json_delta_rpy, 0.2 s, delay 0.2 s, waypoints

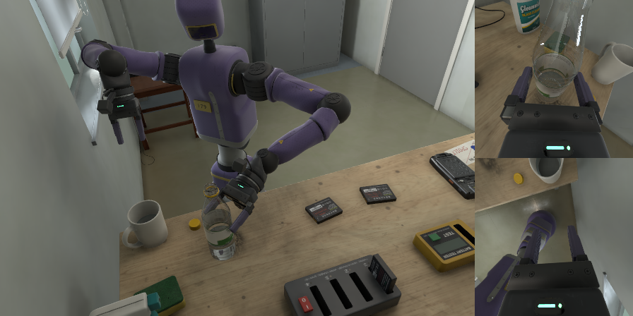R 397 -26 224, 25 19 -95, 61 -79 0, 43. L 449 252 104, 94 -20 -29, -20 -98 1, 68. Camera 828 558 648, -66 -43 -61, -48 87 -10

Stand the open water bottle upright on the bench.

{"right": {"position": {"x": -0.3, "y": 0.3, "z": 0.2}}, "left": {"position": {"x": -31.7, "y": 7.2, "z": 6.8}, "rotation": {"roll": 0.3, "pitch": -0.1, "yaw": 0.0}}}
